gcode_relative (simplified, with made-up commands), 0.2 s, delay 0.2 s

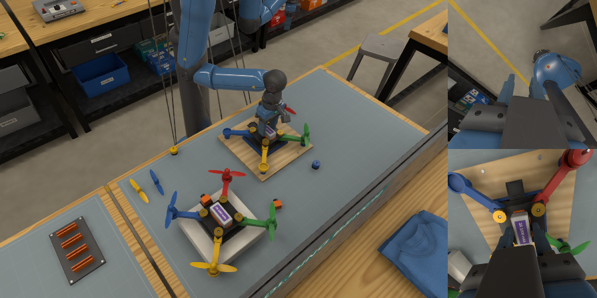R 302 -227 884, 0 -1 -100, 51 86 -1, 43. L 191 480 910, 0 0 -100, 18 -98 0, 33. Base. Camera 437 -993 1720, -23 58 -78, 93 38 0

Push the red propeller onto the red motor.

T1 G91 G1 X-0.1 Y0.5 Z9.2 A0.0 B0.0 C0.0 S43.0
